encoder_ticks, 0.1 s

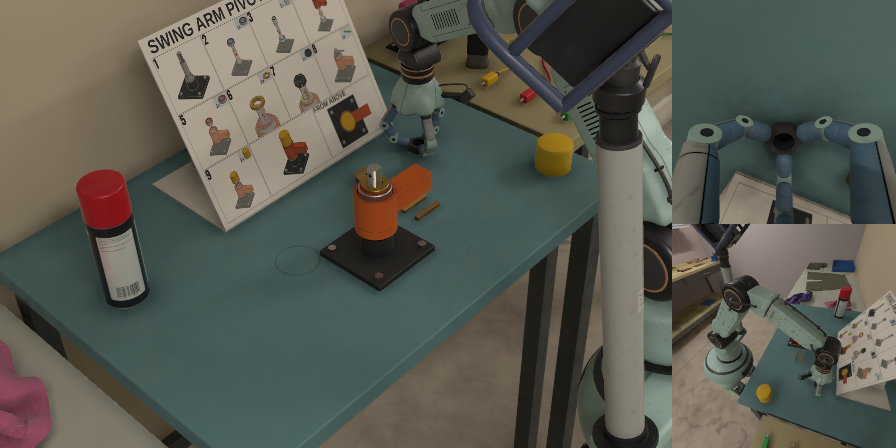R joints 9 26 86 1 59 -102, 522 -85 7, 0 -1 -100, -4 100 -1, 32, tips 0 -24 133, 21 12 133, -21 12 133. Torso joints 247. Base. Camera -506 1112 1104, 56 -53 -63, -72 -70 -5
2150,2342,3025,2061,2724,892,32,0,-24,133,21,12,133,-21,12,133,247,0,0,2048

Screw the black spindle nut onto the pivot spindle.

2150,2342,3025,2061,2724,892,30,0,-26,133,20,12,133,-20,11,133,247,0,0,2048
